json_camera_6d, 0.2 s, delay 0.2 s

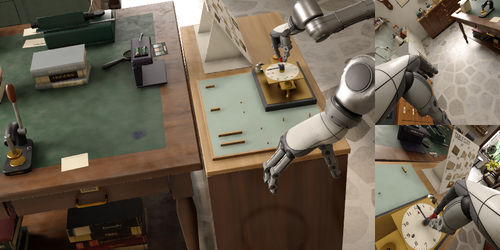R 330 -240 1953, 13 79 61, -57 -44 69, 4, tips 16 36 135, 17 64 136, 7 48 71, -11 45 63. L 220 94 1056, 13 79 60, 99 -16 -1, 104, tips 9 10 133, 25 -112 135, 6 -113 135, -11 -113 131. Base. Camera 1172, -13 -79 -60
{"right": {"position": [0.330, -0.240, 1.953], "rotation": [-0.810, 0.435, -0.392, -0.571, -0.440, 0.693], "gripper": 0.004, "thumb": [0.016, 0.036, 0.135], "index": [0.017, 0.064, 0.136], "middle": [0.007, 0.048, 0.071], "ring": [-0.011, 0.045, 0.063]}, "left": {"position": [0.220, 0.094, 1.056], "rotation": [-0.086, -0.595, 0.799, 0.988, -0.155, -0.009], "gripper": 0.104, "thumb": [0.009, 0.010, 0.133], "index": [0.025, -0.112, 0.135], "middle": [0.006, -0.113, 0.135], "ring": [-0.011, -0.113, 0.131]}, "base": [0.000, 0.000, 0.000]}

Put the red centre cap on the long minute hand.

{"right": {"position": [0.331, -0.237, 1.955], "rotation": [-0.810, 0.436, -0.392, -0.571, -0.440, 0.693], "gripper": 0.000, "thumb": [0.017, 0.042, 0.133], "index": [0.018, 0.058, 0.134], "middle": [0.007, 0.048, 0.071], "ring": [-0.011, 0.045, 0.064]}, "left": {"position": [0.220, 0.094, 1.056], "rotation": [-0.086, -0.596, 0.798, 0.988, -0.155, -0.009], "gripper": 0.104, "thumb": [0.009, 0.010, 0.133], "index": [0.025, -0.112, 0.135], "middle": [0.006, -0.113, 0.135], "ring": [-0.011, -0.113, 0.131]}, "base": [0.000, 0.000, 0.000]}
